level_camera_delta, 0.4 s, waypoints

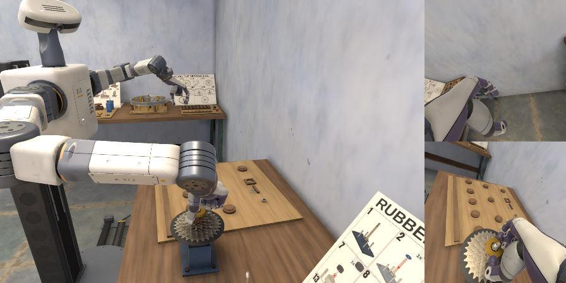R -35 389 511, -19 98 8, 42 1 91, 21, tips 16 21 106, 17 72 107, 6 43 72, -10 40 63, -21 40 57. L -171 289 1314, 1 100 -1, -81 1 -58, 55, tips 15 -12 124, 24 -82 125, 7 -82 125, -10 -40 66, -21 -39 59. Base. Camera 526, 0 36 93, 100 0 0

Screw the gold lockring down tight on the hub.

R500501500500592499485t501502499i500496499m500500496r500501497l500501497 L500500500500500500501t500500500i500500500m500500500r500500500l500499500 B500500500
